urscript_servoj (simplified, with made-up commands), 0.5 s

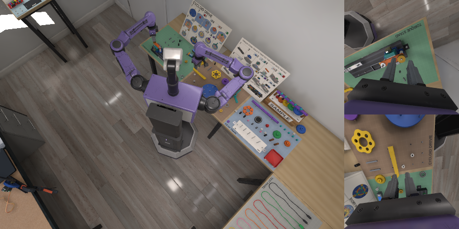R joints 96 35 92 114 -45 -114 56, 411 -65 138, 0 0 -100, -88 48 0, 21. L joints 109 56 70 82 -45 -106 -5, 566 357 131, 0 0 -100, 90 44 0, 31. Torso joints 700. Base. Camera -390 -181 1374, 28 13 -95, 33 -94 -4
right: servoj([1.6827, 0.6101, 1.6066, 1.9944, -0.7886, -1.9871, 0.9711])
right: rq_move(198)
left: servoj([1.9044, 0.9697, 1.2269, 1.4346, -0.7876, -1.8554, -0.0942])
left: rq_move(170)
set_torso([0.700])
set_base([0.000, 0.000, 0.0000])

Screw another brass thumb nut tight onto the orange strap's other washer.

left: servoj([1.9420, 0.9623, 1.2205, 1.4251, -0.7469, -1.8990, -0.0766])
set_base([0.000, 0.000, 0.0002])
